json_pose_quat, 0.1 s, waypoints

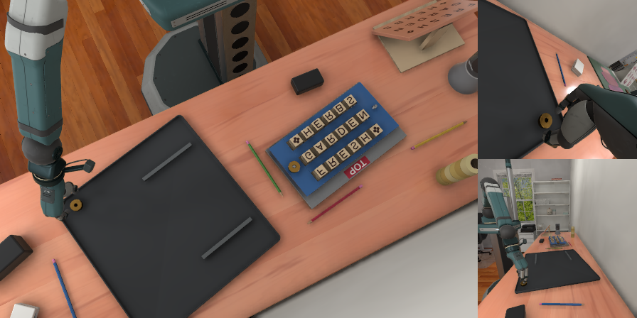R 532 441 796, -6 -12 -99, 70 71 -13, 25, tips 15 19 124, 15 74 125, 7 44 74. Base. Camera 208 768 1849, -10 -22 -97, -90 44 0
{"arm": {"position": [0.532, 0.441, 0.796], "rotation": [0.007, -0.377, -0.924, 0.067], "gripper": 0.025, "thumb": [0.015, 0.019, 0.124], "index": [0.015, 0.074, 0.125], "middle": [0.007, 0.044, 0.074]}, "base": [0.000, 0.000, 0.000]}

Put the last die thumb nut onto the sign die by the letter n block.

{"arm": {"position": [0.531, 0.447, 0.790], "rotation": [-0.030, -0.364, -0.931, 0.012], "gripper": 0.024, "thumb": [0.015, 0.020, 0.124]}, "base": [0.000, 0.000, 0.001]}
